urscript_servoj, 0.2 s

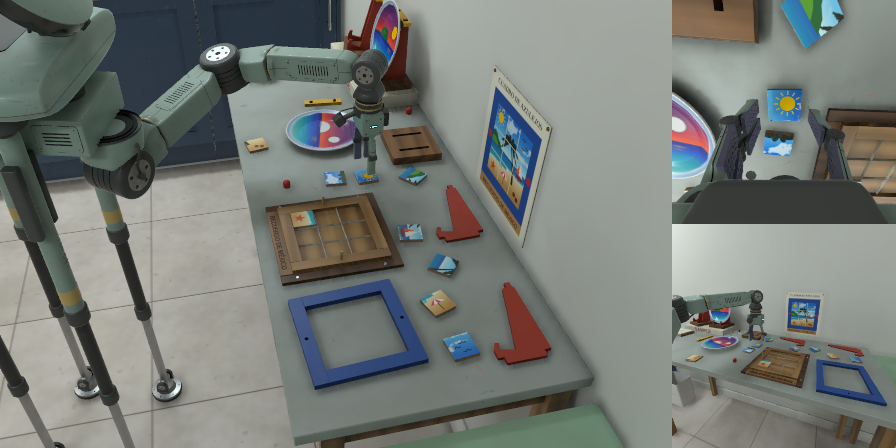R joints -67 102 85 83 78 97 144, 747 235 53, 0 0 -100, 32 -95 0, 63. Torso joints 591. Base. Camera 769 -1087 959, -6 76 -64, 100 7 0
servoj([-1.1670, 1.7884, 1.4786, 1.4515, 1.3662, 1.6873, 2.5055])
rq_move(121)
set_torso([0.591])
set_base([0.000, 0.000, 0.0000])

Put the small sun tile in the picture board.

servoj([-1.1697, 1.7738, 1.4902, 1.4623, 1.3790, 1.6722, 2.5015])
